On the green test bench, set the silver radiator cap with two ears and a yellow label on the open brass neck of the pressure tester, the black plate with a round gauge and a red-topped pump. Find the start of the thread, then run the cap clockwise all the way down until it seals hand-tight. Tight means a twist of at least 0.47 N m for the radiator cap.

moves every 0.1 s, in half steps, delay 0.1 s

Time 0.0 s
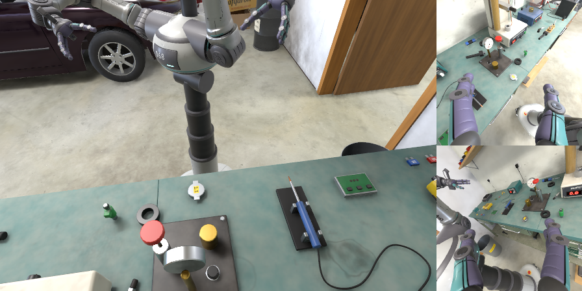C547 R409562409575529440434542438083t500450596i508549597m492549597e383551490 L525547377444561444431504572083t500550596i508451597m492451597e496520418

hold
L501508484
L502522456500498500500
L502540430500496502500
L499554416500496502500
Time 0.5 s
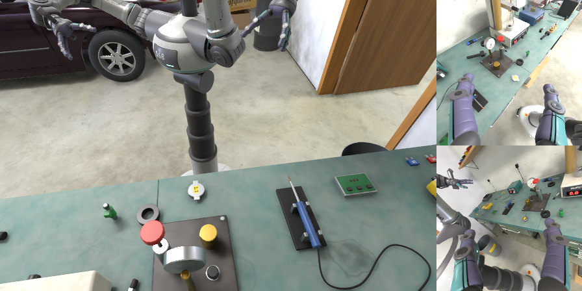C547 R408562409575529440434542438083t500450596i508549597m492549597e383551490 L525550371445561443431504572083t500550596i508451597m492451597e497521416

L495564412500496502500e506520434
L489570415500496502500e502526432
L484576423498496500500e497528440
L480580431498494500500e497530446
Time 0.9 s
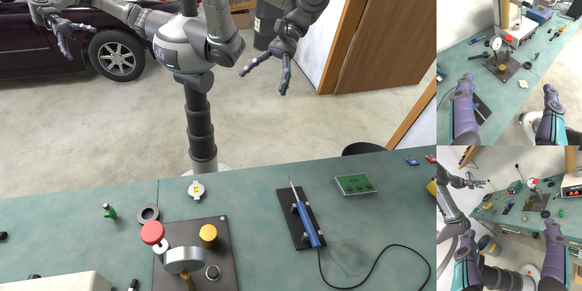C547 R409562409575529440434542438083t500450596i508549597m492549597e383551490 L523565353445560442429502570083t500550596i508451597m492451597e498525403

L473584438500494502500e495532450
L469588446500496502500e493534452
L464590456500496502500e488536455
L462590466500494500500e486538459
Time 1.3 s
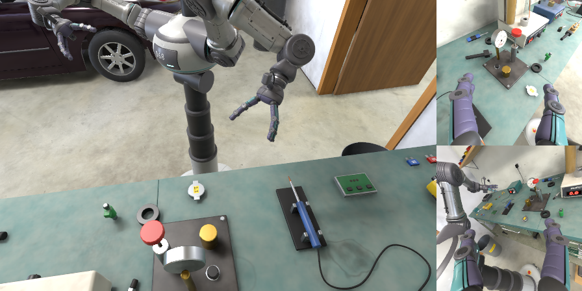C547 R409562409575529440434542438083t500450596i508549597m492549597e383551490 L517583340447560440426502567083t500550596i508451597m492451597e497531391

L459590476500496500500e484540465
L455590486498496502500e484542467
L452588493498496502500e482542471
L452584503500496502500e479542473
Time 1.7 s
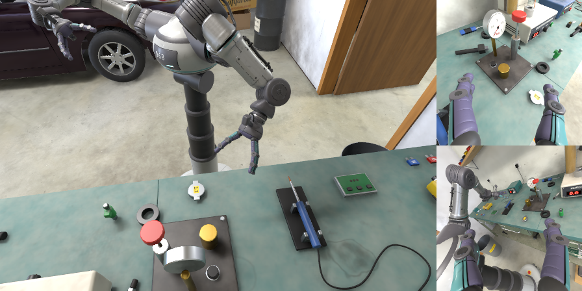C547 R409562409575529440434542438083t500450596i508549597m492549597e383551490 L508603335448559438424502565083t500550596i508451597m492451597e494540383

L451582513500496502500
L451578521500494500500
L450574529500494500500
L450568537500496502500
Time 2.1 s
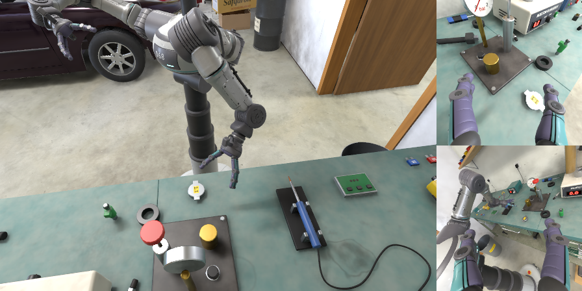C547 R409562409575529440434542438083t500450596i508549597m492549597e383551490 L497620339450559436421501562083t500550596i508451597m492451597e489549378

L451560545500496502500
L453554552500496502500
L461542550e464540502
L470530542500498502500e470534504
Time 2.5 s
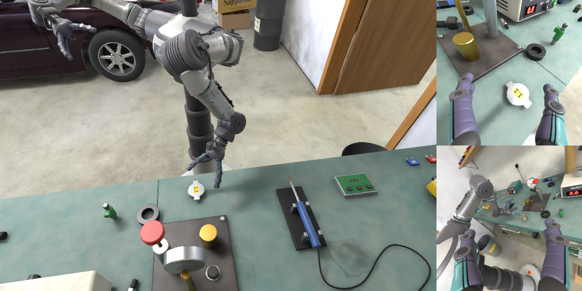C547 R408562409575529440434542438083t500450596i508549597m492549597e383551490 L487633348451558434420500560083t500550596i508451597m492451597e483558377

L482518529e486518501
L493506512500498500500
hold
hold
